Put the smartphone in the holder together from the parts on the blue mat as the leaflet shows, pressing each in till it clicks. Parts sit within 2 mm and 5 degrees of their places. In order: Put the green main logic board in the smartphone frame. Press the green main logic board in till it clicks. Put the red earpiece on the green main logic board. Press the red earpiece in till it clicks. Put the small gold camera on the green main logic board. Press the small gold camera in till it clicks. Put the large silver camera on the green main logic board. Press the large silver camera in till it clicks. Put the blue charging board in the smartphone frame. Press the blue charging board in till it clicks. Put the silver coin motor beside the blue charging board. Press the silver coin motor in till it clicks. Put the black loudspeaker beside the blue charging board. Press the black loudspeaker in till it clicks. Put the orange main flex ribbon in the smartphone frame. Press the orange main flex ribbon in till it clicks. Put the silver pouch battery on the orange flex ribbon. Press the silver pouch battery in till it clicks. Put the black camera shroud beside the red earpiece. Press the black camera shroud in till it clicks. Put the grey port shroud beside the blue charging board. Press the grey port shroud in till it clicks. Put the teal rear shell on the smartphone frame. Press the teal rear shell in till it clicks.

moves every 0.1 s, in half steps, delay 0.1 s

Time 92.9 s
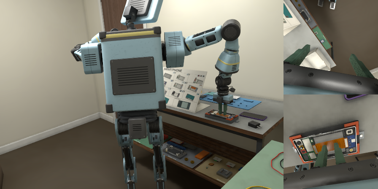C516 R614642590500600500567500425005e616513569 L446563705500600499400500505110e379537684

hold
hold
R500504500
R500510500
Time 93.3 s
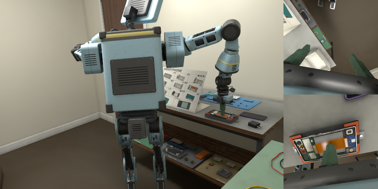C516 R614643590500600500567500425000e617514569 L446563705500600499400500505110e379537684

R500514500
R500512500
R500512500
hold
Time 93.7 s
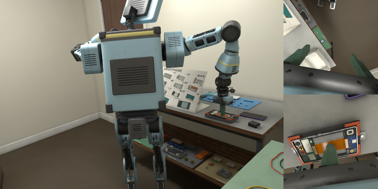C516 R614644590501600500566499425000e617515569 L446563705500600499400500505110e379537684

hold
hold
R500492500
R503474505501500501540
R517464529501500501540
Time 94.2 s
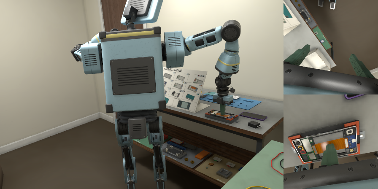C516 R615641590500600500566500425008e616512569 L446563705499600499400500505110e379537684

R533464556500500500540
R549476584500500500540
R558490600500500500540
R561498608500500500533
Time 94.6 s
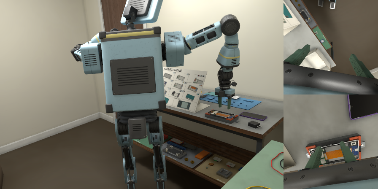C516 R624636607500600500567500425065e620507585 L446563705499600499400500505110e379537684

R561498608
R561498608
R563498607
R563498607
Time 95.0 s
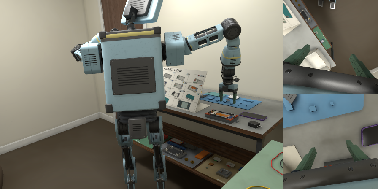C516 R637636630500600499567500425084e625516592 L446563705500600499400500505110e379537684

R561498606500502500500
R560500607
R561500606
R561500606
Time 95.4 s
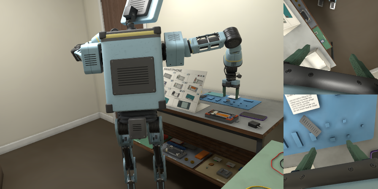C516 R651636653499600499566500425084e629530600 L446563705500600499400500505110e379537684

R563504604501502499500
R558512597
R550518585501500499500
R533520556
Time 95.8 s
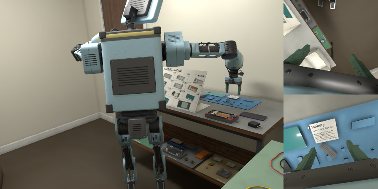C516 R663638674499600500565501424084e628550614 L446563705500600499400500505110e379537684

R517520526
R507512507
hold
hold
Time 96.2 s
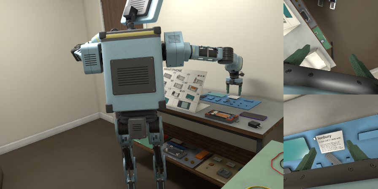C516 R665641677500600500566500424084e627555618 L446563705500600499400500505110e379537684

hold
R503512500
R503524500
R500526500
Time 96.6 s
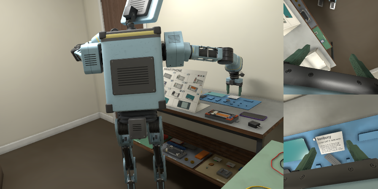C516 R665643677500600500566500425084e626556619 L446563705500600499400500505110e379537684

R500520500
R500514500
R500510500
hold
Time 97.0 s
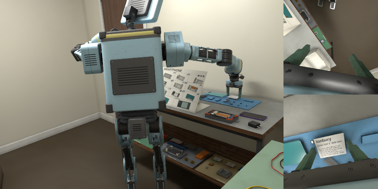C516 R665647677500600500566500424084e626558620 L446563705500600499400500505110e379537684

R500502500
hold
R500500500500500500489
hold
hold
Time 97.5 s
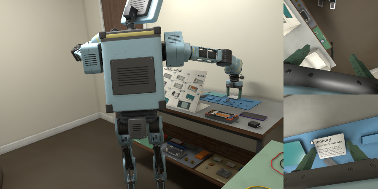C516 R665647677500600500566500424077e626558620 L446563705500600499400500505110e379537684

hold
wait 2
R500488500
R498474496
R489458477
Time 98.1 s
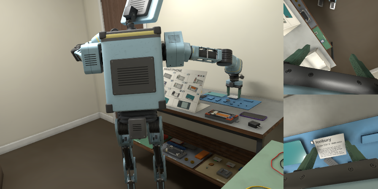C516 R665644677500600500566500425076e626556619 L446563705500600499400500505110e379537684

R473452455
R457460425
R442478403
R437490393e498404436
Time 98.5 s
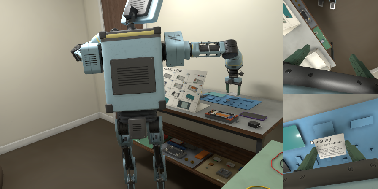C516 R657636662501600500566500425076e629538605 L446563705500600499400500505110e379537684

R437496390
R439500392
R437502390
R437502393
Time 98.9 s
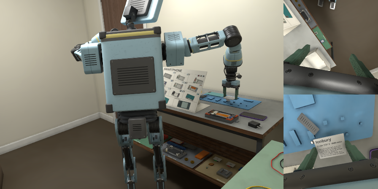C516 R643636639500600500566500424076e626520595 L446563705500600499400500505110e379537684

R437500393500498500500e480444474
R437500393e480450477
R439500392e481458483
R438502392497500500500e483468480
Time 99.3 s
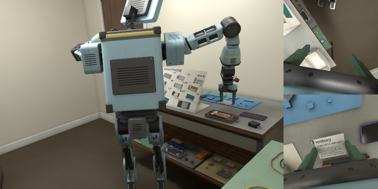C516 R630636616500600501566500425076e622509590 L446563705500600499400500505110e379537684

R439502394e482484454
R442506403499498501500
R448510411
R464514438
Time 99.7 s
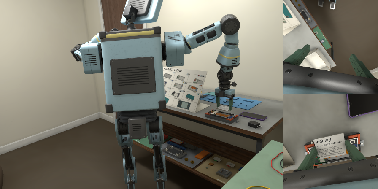C516 R617637595500600500567500425076e618507577 L446563705500600499400500505110e379537684

R481514470
R494508489
hold
hold
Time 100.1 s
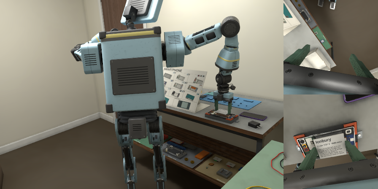C516 R615639591500600500567500425076e617509573 L446563705500600499400500505110e379537684

hold
R500510500
R500518500
R500518500
R500514500
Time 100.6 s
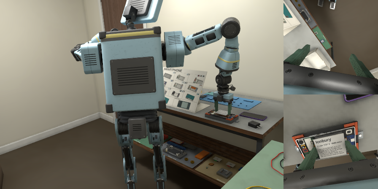C516 R615641591500600500567500425076e617512572 L446563705500600499400500505110e379537684

R500508500
R500506500
hold
hold
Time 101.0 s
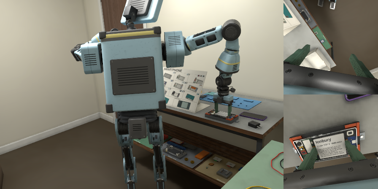C516 R615643591500600500567500425076e618514571 L446563705500600499400500505110e379537684

hold
R500500500500500500500
hold
hold
hold
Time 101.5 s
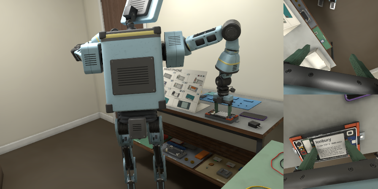C516 R615643591500600499567499425076e618514571 L446563705500600499400500505110e379537684

R500500500500500500510
R500500500500500500506
hold
hold
hold
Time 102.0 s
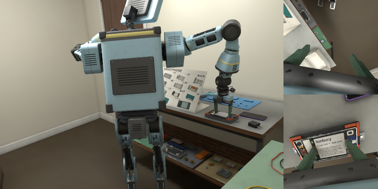C516 R615643591500600499567499425082e618514571 L446563705500600499400500505110e379537684

R500494500
R500492500
hold
R500500500501500501500
R500500500501500501460
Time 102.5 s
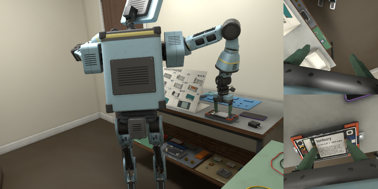C516 R615642591500600500567500425082e617512571 L446563705500600499400500505110e379537684

R500500500500500500460
R500500500500500500462
R500500500
hold
